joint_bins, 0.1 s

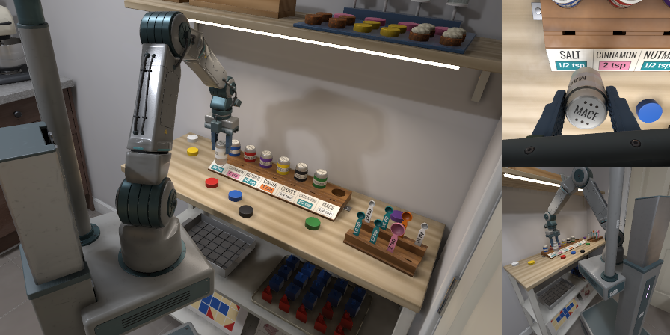R joints -52 24 -15 108 8 49 4, 427 305 954, 1 0 -100, 48 -88 0, 44. Torso joints 496. Base. Camera -134 -684 1544, 50 71 -50, 84 -55 6

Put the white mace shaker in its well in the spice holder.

137 126 126 132 129 126 121 78 128 128 128 128
